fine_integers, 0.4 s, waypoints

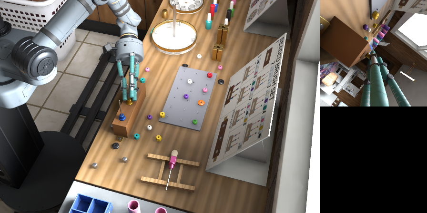R 474 73 97, 32 -89 -32, 94 27 19, 23. Base. Camera 846 -713 1122, -20 59 -78, 96 29 -2
47355,7332,9731,12893,14779,-6878,2250,0,0,0

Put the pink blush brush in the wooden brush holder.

46025,14220,15567,14478,15981,-5714,2254,0,1,0
